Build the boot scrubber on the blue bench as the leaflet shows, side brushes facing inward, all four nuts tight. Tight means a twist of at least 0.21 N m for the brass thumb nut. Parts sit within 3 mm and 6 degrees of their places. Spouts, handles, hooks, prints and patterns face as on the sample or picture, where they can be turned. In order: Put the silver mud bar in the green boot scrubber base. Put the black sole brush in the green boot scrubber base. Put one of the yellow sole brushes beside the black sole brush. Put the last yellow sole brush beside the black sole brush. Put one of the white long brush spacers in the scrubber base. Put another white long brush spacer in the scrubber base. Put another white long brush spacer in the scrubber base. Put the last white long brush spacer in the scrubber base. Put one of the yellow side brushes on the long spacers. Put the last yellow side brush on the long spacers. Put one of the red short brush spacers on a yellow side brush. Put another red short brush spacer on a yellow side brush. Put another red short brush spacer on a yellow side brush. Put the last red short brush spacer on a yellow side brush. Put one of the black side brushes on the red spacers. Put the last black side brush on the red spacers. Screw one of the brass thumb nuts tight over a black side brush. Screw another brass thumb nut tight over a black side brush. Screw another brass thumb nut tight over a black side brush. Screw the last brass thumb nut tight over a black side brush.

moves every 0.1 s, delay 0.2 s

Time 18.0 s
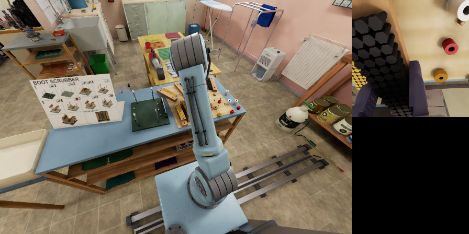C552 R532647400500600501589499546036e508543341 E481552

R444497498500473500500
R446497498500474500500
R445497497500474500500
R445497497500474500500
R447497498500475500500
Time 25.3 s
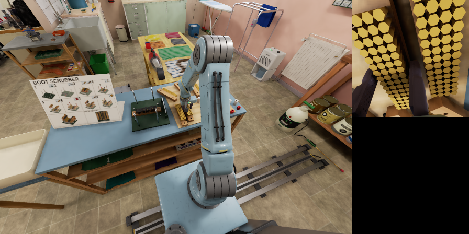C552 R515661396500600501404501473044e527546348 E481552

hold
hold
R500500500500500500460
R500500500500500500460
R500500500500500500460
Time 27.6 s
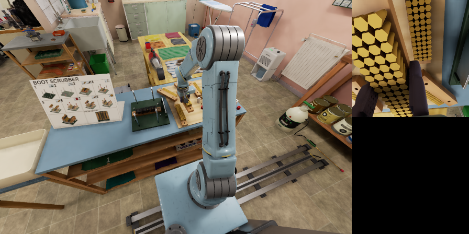C552 R511641397500600501407501463036e528536337 E481552

R455480504500470500500
R455481503500471500500
R455481503500470500500
R454481503500469500500
R454481503500469500500
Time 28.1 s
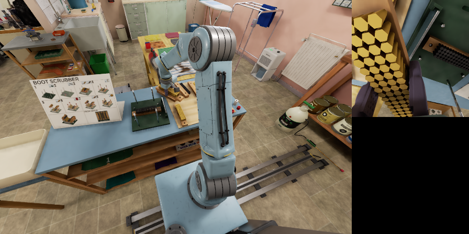C552 R485627399500600501444501417036e523537337 E481552

R455481503500470500500
R455484504500470500500
R455493504500470500500
R458506503500472500500
R471527502500481500500
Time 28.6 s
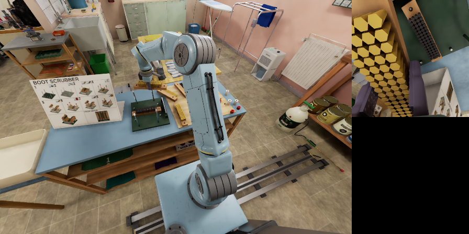C552 R460618401501600501500501400036e513542341 E481552

R484543501500490501500
R495551501
R500552500
R501551500500500500500
R500546500
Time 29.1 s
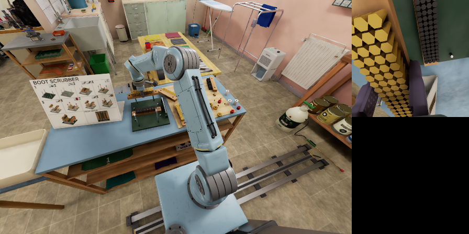C552 R449637401500600501525501403036e504554350 E481552

R500536500
R501522500
R501510500
hold
hold
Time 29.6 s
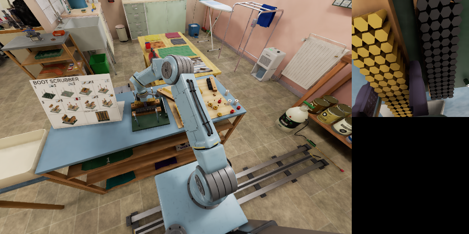C552 R449657401500600501525501403036e501563356 E481552

R500499500
R500500500
R500502500
R499503500
R499504500
R500504500501499500500
R500506500
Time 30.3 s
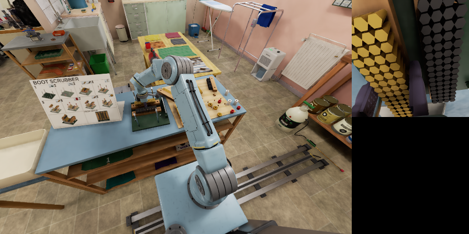C552 R449658402500600501525501403036e501564356 E481552

R500507500e502505504
R500508500
R500508500
R500504500
R500502500500500500500
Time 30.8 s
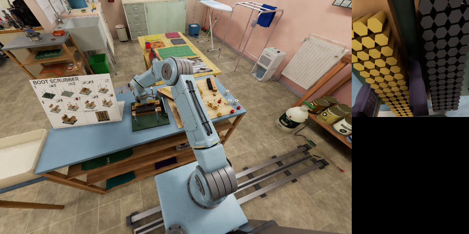C552 R449661401500600502526502403037e501565357 E481552

hold
hold
R500501500500500499510
R500501500500500499507
hold
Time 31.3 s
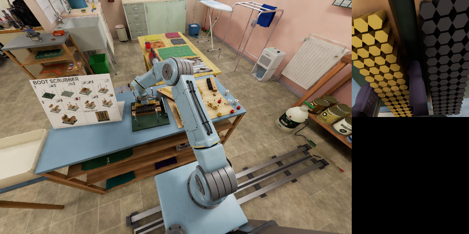C552 R449662401499600501526502403036e502566358 E481552

hold
hold
hold
R500486499
R501472498
R502459498500501500500
